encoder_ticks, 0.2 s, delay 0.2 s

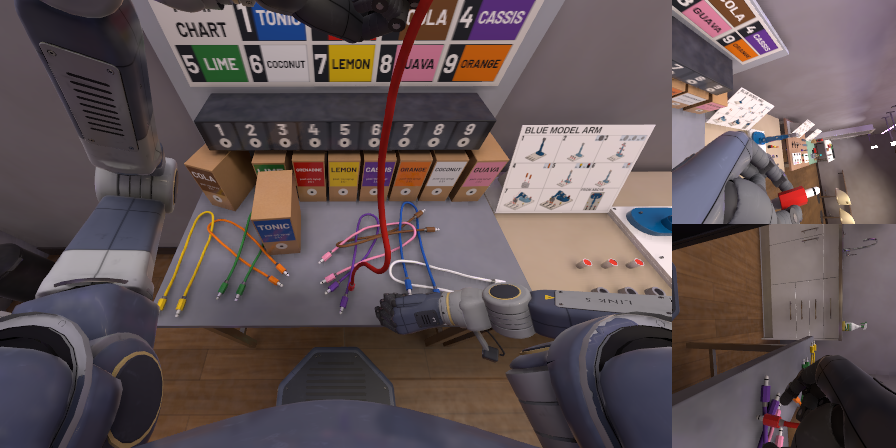R joints 79 92 -147 130 -16 11 -1, 261 -126 884, 58 33 -74, -50 87 0, 26, tips 15 19 124, 15 75 126, 6 43 74, -10 40 66, -21 39 59. L joints 17 88 -28 106 91 -67 127, 328 -84 1439, -40 -90 18, -80 44 41, 5, tips 15 -31 124, 16 -58 126, 7 -45 62, -10 -43 55, -22 -42 50. Torso joints 591. Base. Head 0 55. Camera 105 -1 1441, 57 0 -82, 0 -100 0
2950,3095,377,3523,1866,2169,2040,26,15,19,124,15,75,126,6,43,74,-10,40,66,-21,39,59,2241,3047,1731,3257,3089,1285,3498,5,15,-31,124,16,-58,126,7,-45,62,-10,-43,55,-22,-42,50,591,0,0,2048,2048,2674

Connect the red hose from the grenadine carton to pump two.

2946,3066,377,3508,1859,2168,2029,25,15,19,124,16,74,126,6,43,74,-10,40,65,-21,39,59,2241,3048,1732,3257,3089,1285,3498,0,17,-47,119,19,-40,118,7,-45,62,-10,-42,56,-22,-42,50,591,0,0,2048,2049,2673
